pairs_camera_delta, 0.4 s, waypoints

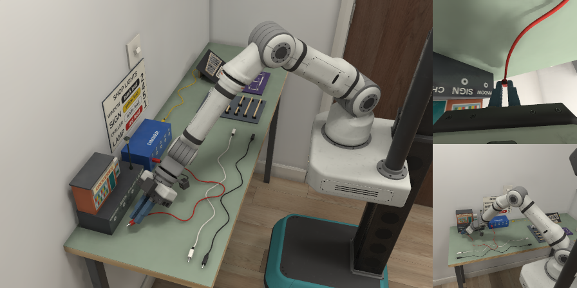R -221 203 1187, -58 82 0, 68 47 -57, 10. Camera 971, 1 -77 -64

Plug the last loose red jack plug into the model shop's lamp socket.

position x=+30 y=-41 z=+53 rotation rx=-0.2 ry=+19.8 rz=+15.8 grip=-10
